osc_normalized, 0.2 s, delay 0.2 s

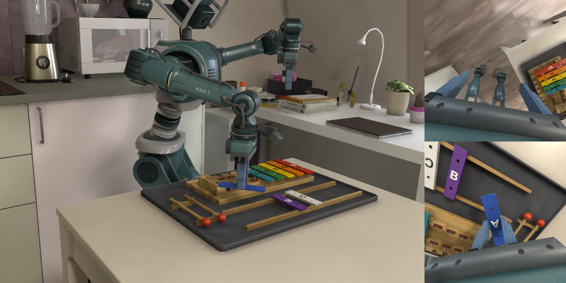R 299 -604 933, 0 0 -100, -13 -99 0, 26. L 417 2 1113, 0 0 -100, 0 -100 0, 110. Base. Camera 369 -1697 1334, -13 96 -26, 99 14 2

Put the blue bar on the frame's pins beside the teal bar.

[0.004, 0.126, 0.001, 0.005, 0.000, 0.426, 0.67, 0.000, 0.000, 0.000, 0.000, 0.000, 0.000, -1.00, 0.000, 0.000, 0.000]
